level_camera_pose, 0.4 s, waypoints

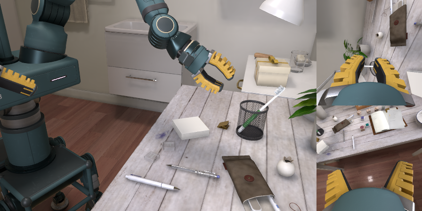R -290 239 481, 65 72 -24, -40 4 -92, 87. L 165 245 646, 78 54 -30, -52 84 17, 23. Camera 455, 0 44 90, 100 -1 0
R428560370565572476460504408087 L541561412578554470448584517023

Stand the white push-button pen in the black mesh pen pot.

L521569400578553466438575475021
